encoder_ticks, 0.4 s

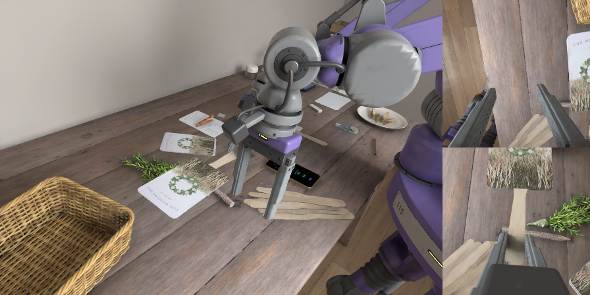R joints 10 16 135 23 70 -58, 474 -178 144, 33 30 -89, 68 -73 0, 26. L joints -15 17 112 -5 83 -122, 479 65 218, 5 5 -100, 68 -73 0, 61. Torso joints 321. Camera 590 439 576, -10 -82 -56, -99 5 10
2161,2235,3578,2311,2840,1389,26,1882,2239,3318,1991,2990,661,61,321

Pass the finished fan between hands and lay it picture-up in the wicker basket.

2144,2250,3569,2306,2834,1405,1,1882,2241,3318,1990,2991,661,61,321
